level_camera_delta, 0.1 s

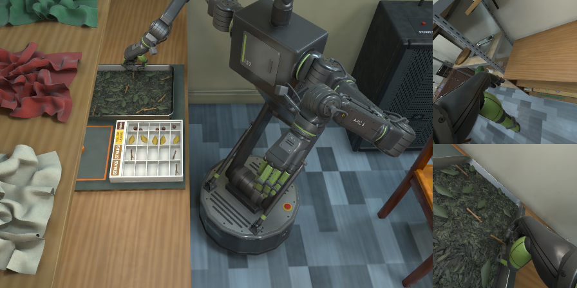R -289 1184 1385, -3 100 0, -100 -3 -6, 6, tips 18 32 106, 18 63 108, 6 43 74, -10 40 66, -21 39 59. L 182 845 618, 0 100 0, 72 0 69, 96, tips 15 12 123, 21 -106 124, 4 -106 125, -13 -107 122, -28 -104 102. Base. Camera 1231, 4 77 64, 100 -5 0

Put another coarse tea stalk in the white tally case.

R497513486500500500501t500500500i501500500m500500500r500500500l501501500 L500500500500500500500 B500500500
